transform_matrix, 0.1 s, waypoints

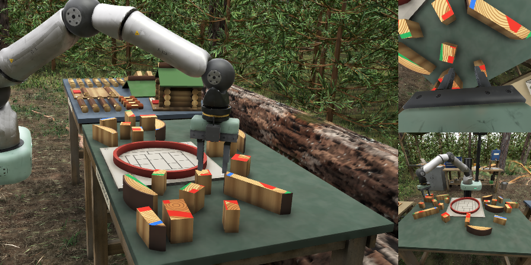R 558 -408 135, 0 1 -100, 86 -51 -1, 48. Base. Camera 170 -1289 497, 35 89 -28, 93 -36 4
matrix: 0.506 0.863 -0.004 0.558 0.863 -0.506 0.007 -0.408 0.004 -0.006 -1.000 0.135; gripper: 0.048
base: 0.000 0.000 0.000

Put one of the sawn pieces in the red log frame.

matrix: 0.312 0.950 0.001 0.579 0.950 -0.312 0.001 -0.468 0.001 0.001 -1.000 0.103
base: 0.000 -0.001 0.000
